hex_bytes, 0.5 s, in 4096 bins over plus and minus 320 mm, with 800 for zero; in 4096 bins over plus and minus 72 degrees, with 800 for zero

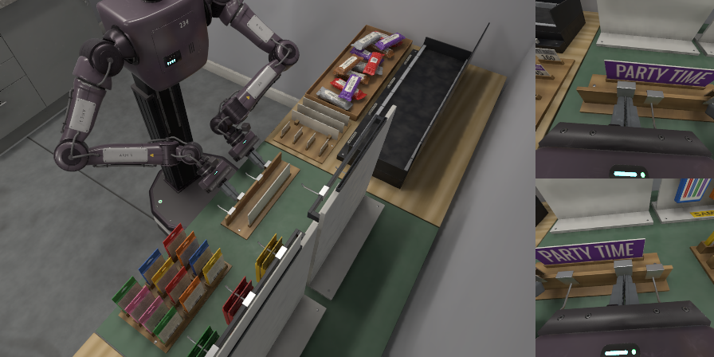R -116 1096 719, 68 58 -45, -55 0 -84, 3. L -25 1096 855, 68 58 -45, -55 0 -83, 3. Base. Camera 1153, 0 81 59, 100 0 0

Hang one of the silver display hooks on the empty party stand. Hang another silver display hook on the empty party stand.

A0A7818848027F7806FFFAD777C7CF800800800FFF800800800
